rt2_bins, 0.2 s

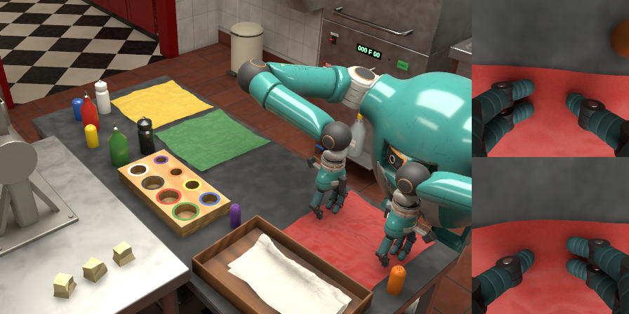R 378 -83 20, -1 0 -100, -100 5 1, 29, tips 0 -23 146, 12 22 146, -12 22 147. L 390 130 20, 1 -1 -100, 100 -5 1, 28, tips 0 23 145, 12 -23 147, -12 -23 146. Base. Camera 1233 515 902, -55 -61 -57, -75 66 0

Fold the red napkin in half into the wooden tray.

0 128 128 126 128 128 128 197 128 128 128 128 128 128 128 128 128 128 128 126 128 128 128 197 128 128 128 128 128 128 128 128 128 128 128 128
